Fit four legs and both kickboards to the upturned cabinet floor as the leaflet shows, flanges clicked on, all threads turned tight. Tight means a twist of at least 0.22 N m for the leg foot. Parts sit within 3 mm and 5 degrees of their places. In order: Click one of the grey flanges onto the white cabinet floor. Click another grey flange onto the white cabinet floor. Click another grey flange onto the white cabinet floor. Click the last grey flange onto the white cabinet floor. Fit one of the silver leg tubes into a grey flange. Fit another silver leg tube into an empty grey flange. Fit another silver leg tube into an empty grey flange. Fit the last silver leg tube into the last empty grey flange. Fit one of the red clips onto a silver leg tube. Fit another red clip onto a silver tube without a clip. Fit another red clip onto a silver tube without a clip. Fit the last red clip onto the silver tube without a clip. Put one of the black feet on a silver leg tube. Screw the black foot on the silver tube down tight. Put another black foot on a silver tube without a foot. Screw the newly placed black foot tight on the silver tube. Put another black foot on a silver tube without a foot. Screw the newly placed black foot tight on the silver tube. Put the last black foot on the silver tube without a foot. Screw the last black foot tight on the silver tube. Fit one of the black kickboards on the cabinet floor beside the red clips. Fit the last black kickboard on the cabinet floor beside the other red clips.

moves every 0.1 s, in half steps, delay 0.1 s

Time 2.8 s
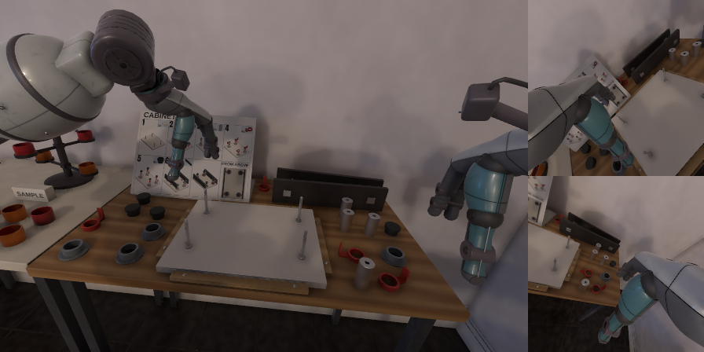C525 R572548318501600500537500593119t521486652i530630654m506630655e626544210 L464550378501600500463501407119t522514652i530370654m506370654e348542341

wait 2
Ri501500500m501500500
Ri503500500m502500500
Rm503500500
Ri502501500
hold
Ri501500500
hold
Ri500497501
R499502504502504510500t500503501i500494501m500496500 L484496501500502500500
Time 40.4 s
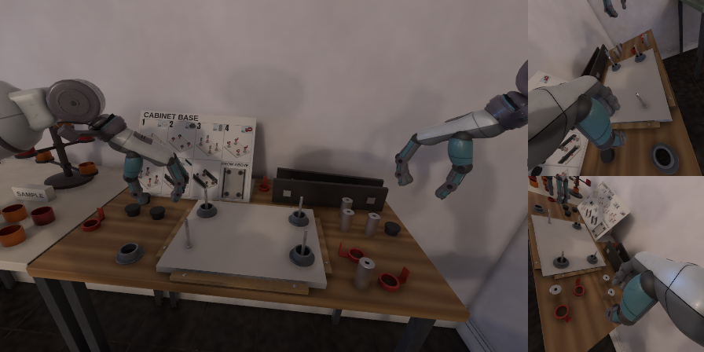C525 R591551366500600500441500581052t521522653i534594654m509594654e604567260 L439575375500600502406501467052t521478653i533406654m509405654e318542315

L435562423496526501500
L450554441496520501500
L465544461496514501500
L483526481
hold
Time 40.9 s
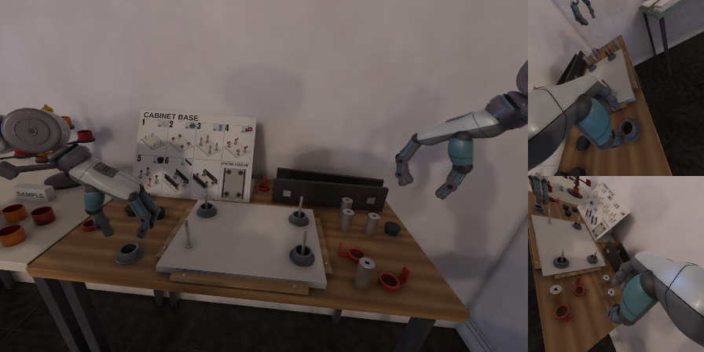C525 R591551366500600500441500581052t521522653i534594654m509594654e604567260 L426588360500600501401501485052t521478653i533406654m509405654e305537297

hold
L500502500500500500500
hold
hold
L498516502
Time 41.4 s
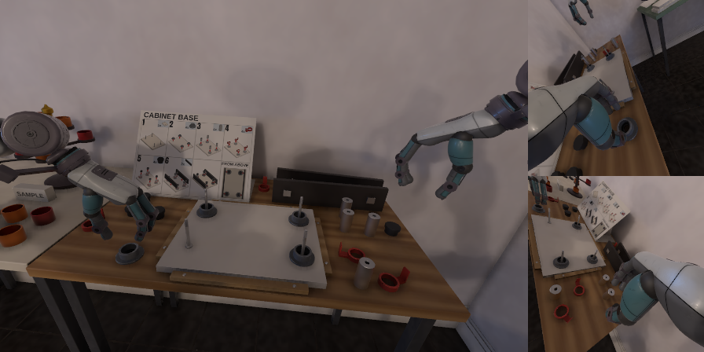C525 R591551366500600500441500581052t521522653i534594654m509594654e604567260 L425588359500600501401501485052t521478653i533406654m509405654e304536296

L497534505
L496548503
L498548500500502500500t500499500m500501500
L500540500t500497500i500500501
L500528500t501491499i500503500m500504499
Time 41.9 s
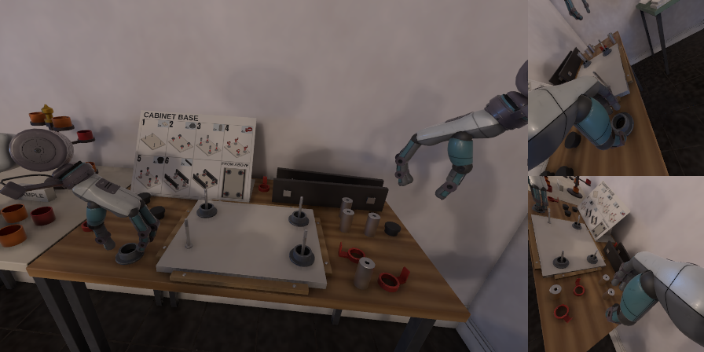C525 R591551367500600500441500581052t521522653i534594654m509594654e604567260 L425598360500600501401500486051t521477653i533406654m509406654e305538296

L500516500t500500501i500501500m500501500
Lt500503500
hold
Lt500498500i500501500m500501500
Lt500494500i500504500m500505500
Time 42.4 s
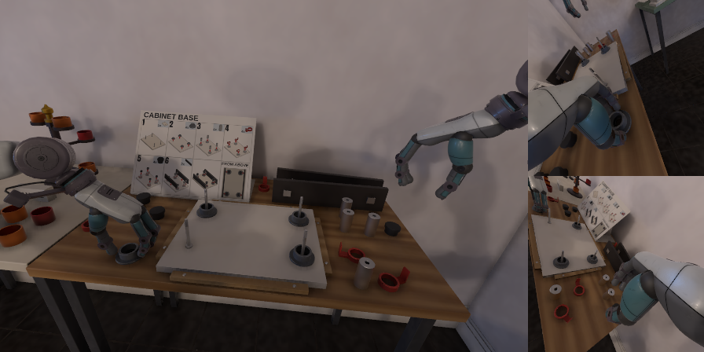C525 R591551366500600500441500581052t521522653i534594654m509594654e604567260 L425600360500600501401500486049t521477653i533407654m509407654e305538297

Lt500490500i500508500m500508500
Lt500490500i500510500m500510500
Lt500501500i500500501m500499500
Lt501490497i499502499m499503498
Lt502477493i499508497m499509496
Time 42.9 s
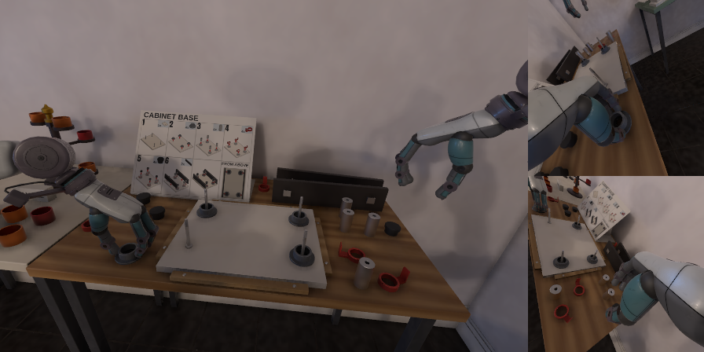C525 R591551366500600500441500581052t521522653i534594654m509594654e604567260 L425600360500600501401500486038t521471653i534413655m509413654e305538297

Lt503469490i498514496m499514495
Lt503472491
Lt503471491i498516496m500516495
hold
Lm500515495
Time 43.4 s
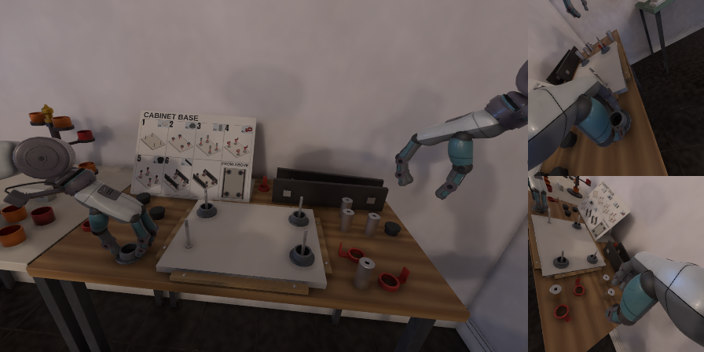C525 R591551366500600500441500581052t521522653i534594654m509594654e604567260 L425600360500600501401500486034t522467652i533412654m509414654e305538297

hold
hold
L500478500
L502454502
L511426502
L523412502
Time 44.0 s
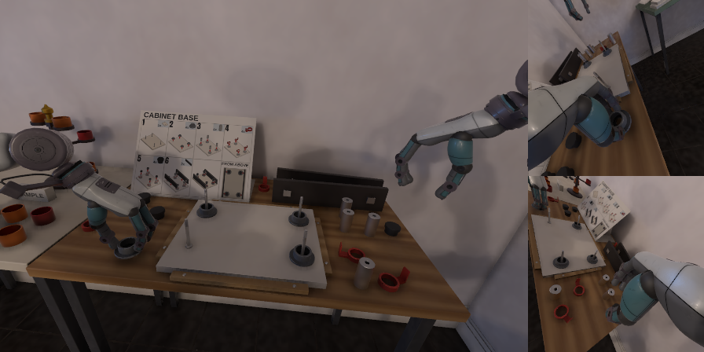C525 R591551367500600500441500581052t521522653i534594654m509594654e604567260 L425594360500600501401501486034t522468652i534413654m509414654e305538296

L546408507
L569416513e546516570
L590434518e565520589
L602448518e576522595
L602470516500498500500e579524589
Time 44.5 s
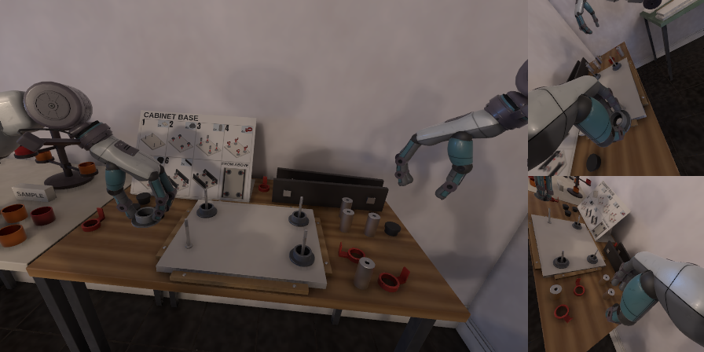C525 R591551366501600500441500581052t521522653i534594654m509594654e604567260 L441574363500600501401501486034t522468652i534413654m509414654e313540309

L591484514500498500500e573522575
L569496511e553516552
L548506507
L525506504
hold
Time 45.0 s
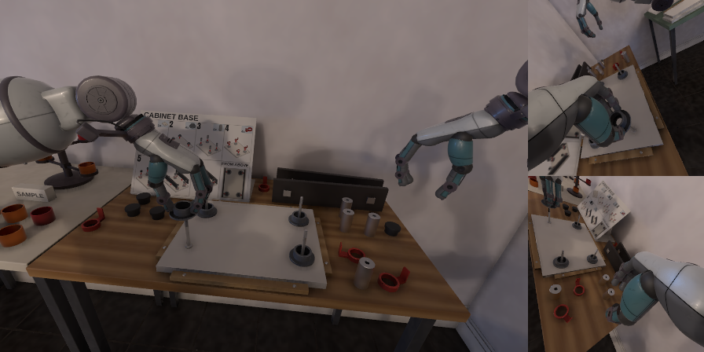C525 R591552367500600500441500581052t521522653i534594654m509594654e604567260 L459572365500600500401500485034t522468652i534413654m509414654e329545326

hold
hold
L500516498
L500534498
L500556498t502471491i498516496
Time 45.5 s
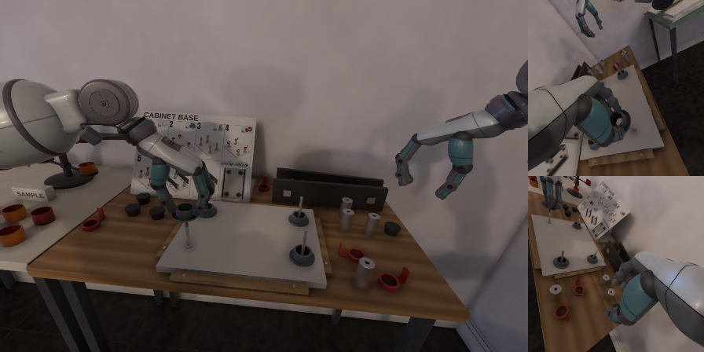C525 R591551366500600500441500581052t521522653i534594654m509594654e604567260 L460574365500600500401500485034t522468652i534413654m509414654e330546327

L500568500
L502578498
L500576500e494516491
L500564500
L500546500
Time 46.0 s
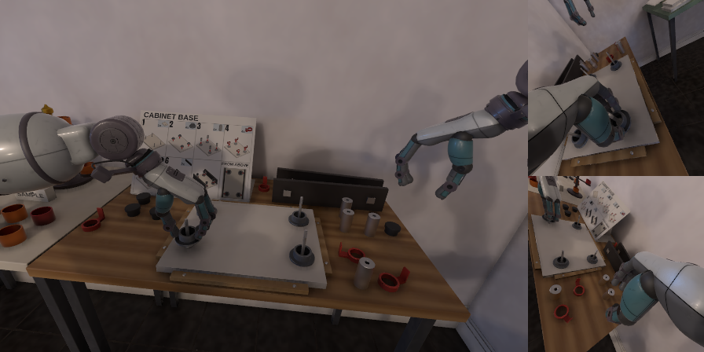C525 R591551367500600500441500581052t521522653i534594654m509594654e604567260 L460591365500600500401500485034t521468652i534413654m509414654e328551324

L500534498
L500524500
L500524502
L500530502
L500530502
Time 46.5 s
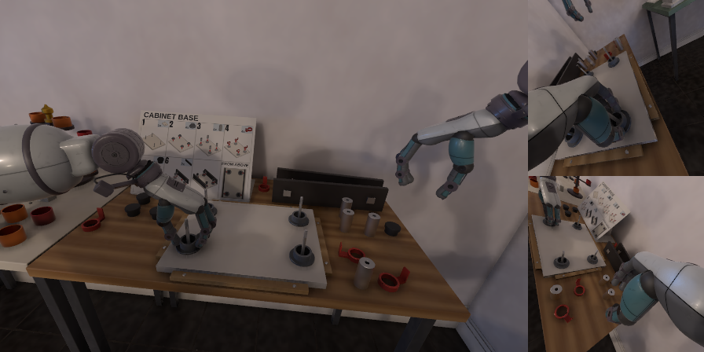C525 R591551366500600500441500581052t521522653i534594654m509594654e604567260 L460596365501600501401501485034t521468653i534414654m509415653e328553323

hold
hold
L500516502
L500504502t502476494i499510498m500510497
L500502502t501492498i500504499m500504499
L500502500t500501500i499500500m499500500
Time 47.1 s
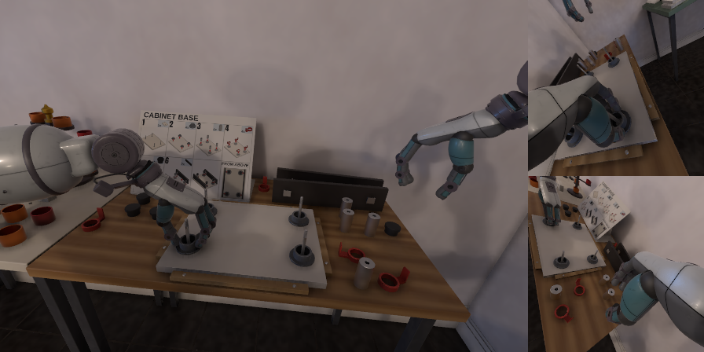C525 R591551366500600500441500581052t521522653i534594654m509594654e604567260 L460596365501600500401501485034t521469653i534414654m509415653e328553323

L500502500i500499500m500499500
hold
Lt500500499i500499500m500499500
Lt500502500i500497500m500497500
Lt500503500i499496500m500496500
Li500497500m500496500
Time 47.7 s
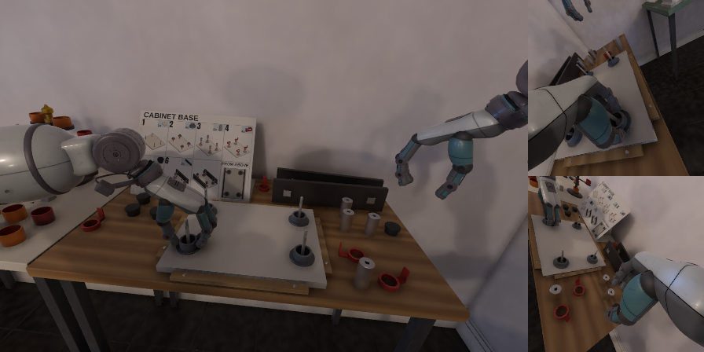C525 R591551366500600500441500581052t521522653i534594654m509594654e604567260 L460596365500600501401500485040t521472652i534410654m508413653e328553324

Li500501500m500496500
hold
Li500503500
hold
Lm500500501
hold
Lm501501501
R497506509 L500488500
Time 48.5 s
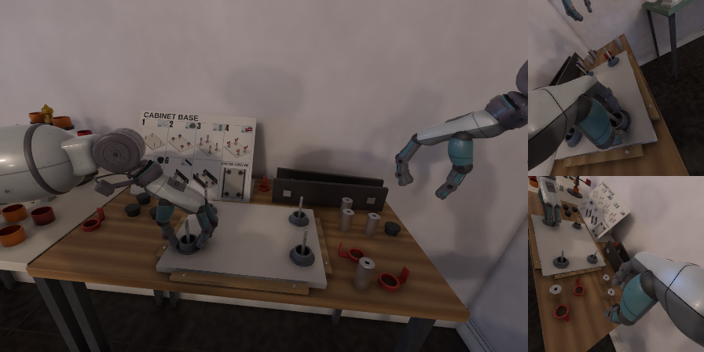C525 R591551366500600500441500581052t521522653i534594654m509594654e604567260 L460596365500600501401500485044t521474653i534411654m509409654e328553324

R494516523500502500500 L500464500
R488532540 L500430500
R486552553500504500500 L498404502t500501500i500499500m499500500e508466513
R484570563500504500500t500504500i500497500m500497500 L483390505500494500500i500498500
R481582568502506500500t500505500i500495500m500495500 L457390511500486500500m500499500
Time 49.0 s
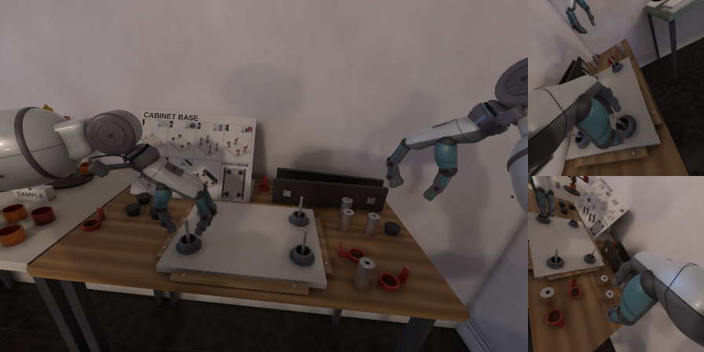C525 R589557374500600500442500582052t521522653i534594654m509594654e601569264 L460584365500600501401501485043t521474653i534411654m509410654e328549325

R480582566 L430404517498478500500t500504500i500496500m500496500
R481576560502504500500t500504500i499499500m500499500 L408418523498472500500
R486564549t501513498i499495499m500495499 L395434527500468500500
R491552534t500501500i500499500m500499500 L387448530500466500500t500501501i500499501
R495532517502502500500t500496500 L383456531500464500500
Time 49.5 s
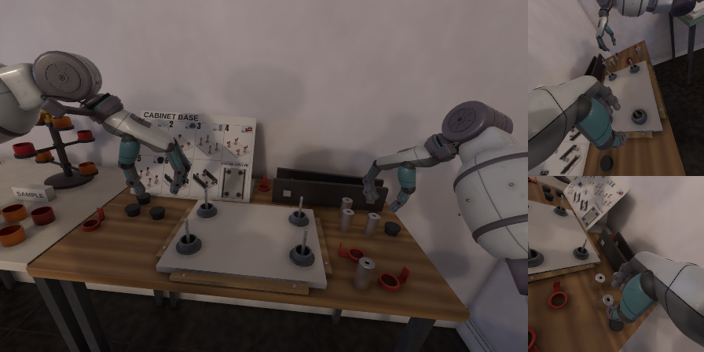C525 R584576389500600500445500583038t522531653i533589654m509589654e593575270 L442561370501600501406501466051t521478653i534407654m509406654e318540316

R499514506 L381464531498462500500
L381472531498462502500
L383478531500464502500
L397486527500468502500
L414496522500474500500
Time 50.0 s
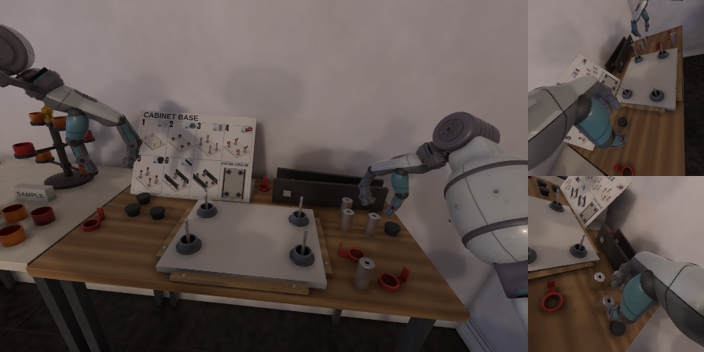C525 R584580391500600501446499584041t521527653i534589654m509588654e592576271 L412552377501600500421501438052t521478654i534406655m509406654e304532297

L444502515500482500500
hold
hold
L502500500
L500500500
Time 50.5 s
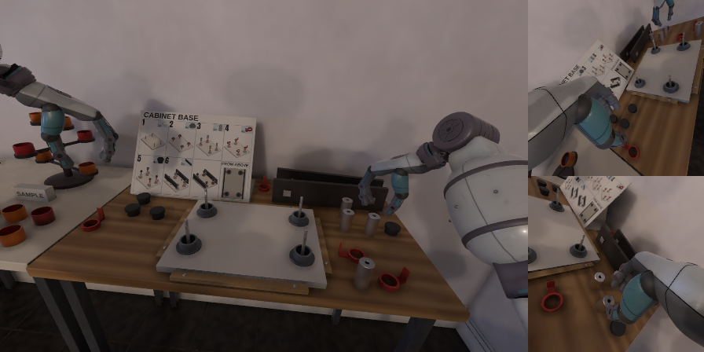C525 R584580391500600501446499584041t521527653i534589654m509588654e592576271 L400552381501600500430501428052t521478654i534406655m509406654e300529288

R500502500
R500518500500500498500
R500536498500498498500
R500550498
R500550500t500501500i500499500m500499500
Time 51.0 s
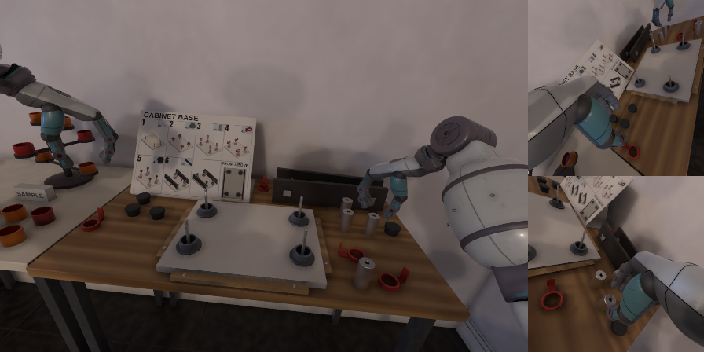C525 R584584391501600500445500584041t521527653i534589654m509588654e592578270 L399552381501600500430501428052t521478654i534406655m509406654e300529288

R500542500t500500501i500500501m500500501
R498530500t501508499i500496499m500496499
R500514500t500501500i500499500m500499500
R500506500t500503499i500497499m500498499
Rt500511498i499494499m500495499
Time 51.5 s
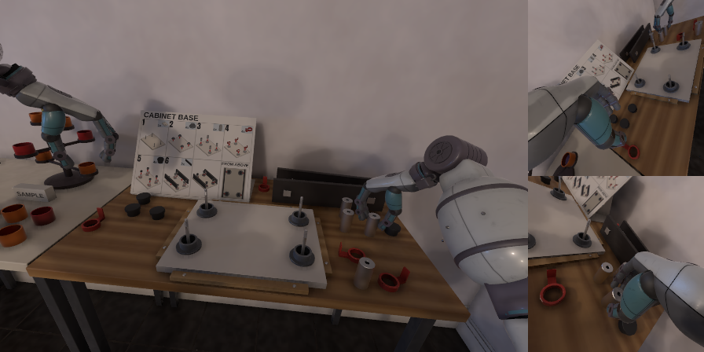C525 R584593391501600500445500583034t522531653i534586654m509586654e591582268 L400552381501600500430501428052t521478654i534406655m509406654e300529288

Rt500501500i500498500m500499500
Rt500497501i500497501m500497501
Rt500494501i500503501m500495501
Rm500491500
Rt500504499i500497499m500499499
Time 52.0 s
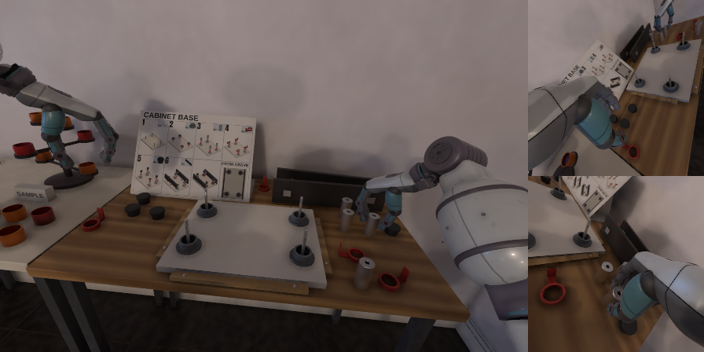C525 R584593391501600501445500583031t522531653i533583655m509581655e591583268 L400552381501600500430501428052t521478654i534406655m509406654e300529288

Rt501518496i499489497m500496497
Rt502528492i499484496m499492495
Rt502519495i499490498m499492497
Rt502518495i499489498m499491497
Rt502518495i498489497
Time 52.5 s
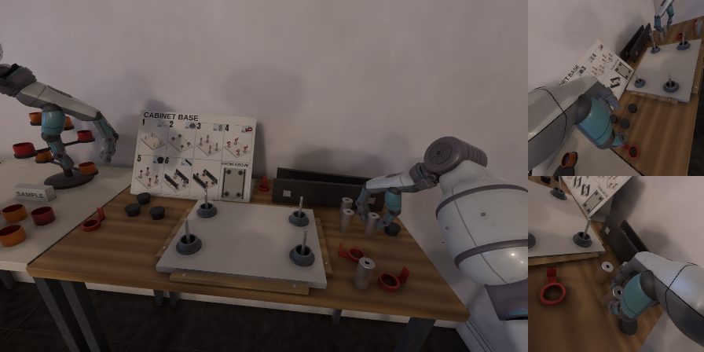C525 R584593391501600501445500583022t521537652i534580654m508578653e591583268 L400552381501600500430501428052t521478654i534406655m509406654e300529288

Rt502521494i498487496m500490496
Rt502522494
Rm500490496
Rt503523493i498487496
R500486500t503524492m500489496
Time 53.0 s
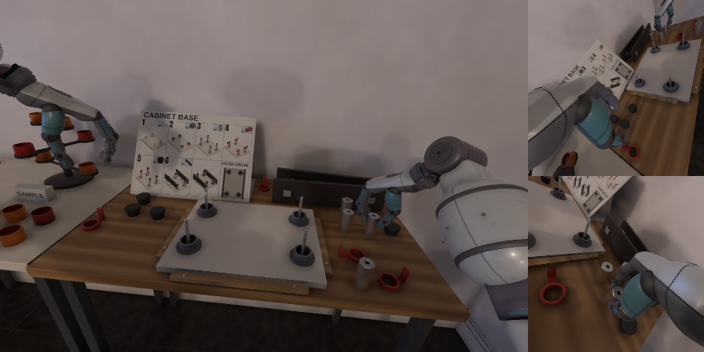C525 R584593391501600501445500583021t521536652i534579654m509577653e591583268 L400552381501600500430501428052t521478654i534406655m509406654e300529288

R500460500t503525492i498486496
R489428498t503527491i498485495m499488495
R471404495500496500500t503529490i497484495m499487495
R439404487500492500500i497484495
R410418482500488500500
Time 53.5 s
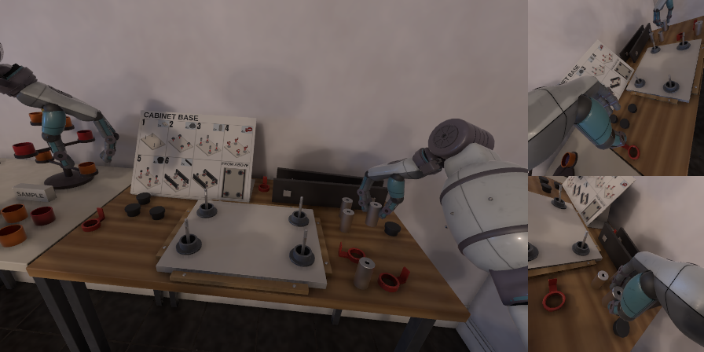C525 R582581390501600501444500583021t521537653i534579654m509577653e592578270 L400552381501600500430501428052t521478654i534406655m509406654e300529288

R387442478498484500500e487492520
R377454477498482500500
R372466474498482500500
R370472474500482500500
R368478473498482500500
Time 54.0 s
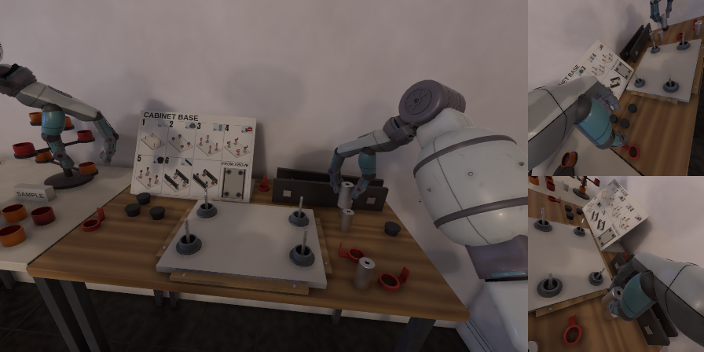C525 R555566385501600501434500575021t521537653i534579654m509577654e588576276 L400552381501600500430501428052t521478654i534406655m509406654e300530288

R368482475498480502500
R366484475498480502500
R368488475498482502500
R368490473498482502500
R368494473500482502500
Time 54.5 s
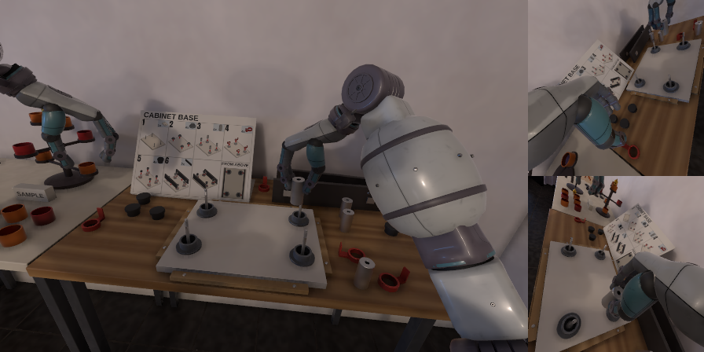C525 R521561378501600501423501564021t521537653i534579654m509577654e578578284 L400552381501600500430501428052t521478654i534406655m509406654e300530288

R366496473500480500500
R366498475500480500500e465484532
R366500475498482502500e476470530
R370504474498482502500e486458527
R374510472498482502500e488454526
